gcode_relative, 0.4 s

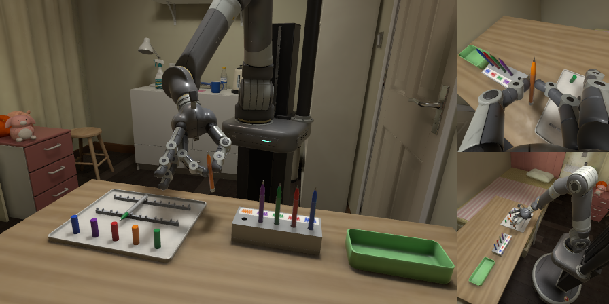R 568 95 151, 51 62 -60, 66 -73 -19, 6, tips 0 -17 175, 30 107 171, 0 13 177, -30 108 170. Camera 1128 422 406, -85 -42 -32, -45 89 2

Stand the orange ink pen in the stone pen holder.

G91 G1 X-11.4 Y38.7 Z5.2 A5.1 B-14.1 C4.7 S0.0
